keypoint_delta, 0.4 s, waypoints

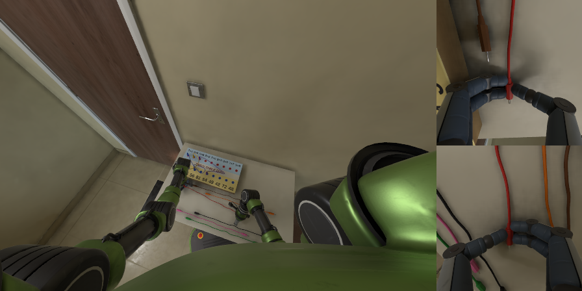R 131 1001 120, 0 100 0, 51 0 86, 4, tips 0 -11 127, 12 10 130, -12 11 131. L -235 1002 300, 0 100 0, -44 0 -90, 5, tips 0 11 128, 12 -10 130, -12 -10 130. Base. Camera 1002, 0 84 54, 100 0 0

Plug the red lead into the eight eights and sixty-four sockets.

R497481502501501505497501497t500507496i500495497m500493496 L504481498502501504498501496t500493496i500507496m500506497 B500500500
